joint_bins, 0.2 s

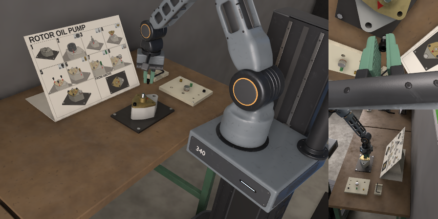R joints 88 29 112 0 39 -138, 72 -422 133, 0 0 -100, 77 -64 0, 12. Torso joints 591. Base. Camera 832 405 737, -61 -58 -55, -74 66 11

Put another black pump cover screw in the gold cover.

118 140 123 129 120 67 0 128 128 128 128
